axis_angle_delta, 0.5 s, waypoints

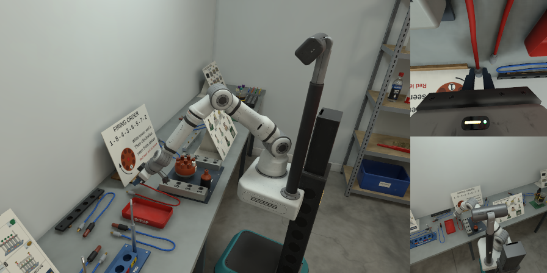R 607 411 853, 63 12 -77, -22 97 -3, 17. Base. Camera -206 1300 1716, 40 -79 -45, -87 -48 6

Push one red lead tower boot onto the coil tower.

position: 3.1 0.3 14.1; rotation: -0.72 -0.44 0.54 25.4; gripper: 0.0
